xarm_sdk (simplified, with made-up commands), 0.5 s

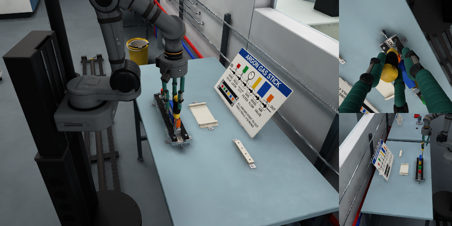R 392 2 224, 1 0 -100, -91 -41 -1, 38. Base. Camera 384 -911 846, -1 81 -59, 100 1 0
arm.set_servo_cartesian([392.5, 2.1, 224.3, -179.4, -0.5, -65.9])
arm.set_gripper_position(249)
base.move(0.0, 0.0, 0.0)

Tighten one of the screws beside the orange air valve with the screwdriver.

arm.set_servo_cartesian([391.1, 2.4, 221.7, -179.4, -0.5, -65.9])
arm.set_gripper_position(189)
base.move(0.0, 0.1, 0.0)
